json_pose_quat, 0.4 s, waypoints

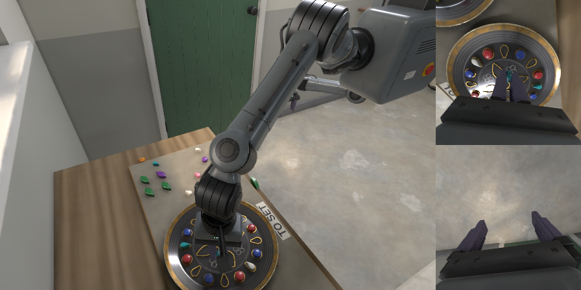R 528 -81 577, 0 0 -100, 0 100 0, 94. L -216 787 847, 1 0 -100, 54 84 1, 13. Base. Camera -474 922 1410, 68 -36 -64, -47 -88 -1
{"right": {"position": [0.528, -0.081, 0.577], "rotation": [0.000, 0.000, -1.000, 0.000], "gripper": 0.094}, "left": {"position": [-0.216, 0.787, 0.847], "rotation": [0.003, 0.279, 0.960, 0.002], "gripper": 0.013}, "base": [0.000, 0.000, 0.000]}

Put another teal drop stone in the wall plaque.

{"left": {"position": [-0.258, 0.795, 0.832], "rotation": [0.000, 0.203, 0.979, 0.003], "gripper": 0.011}}
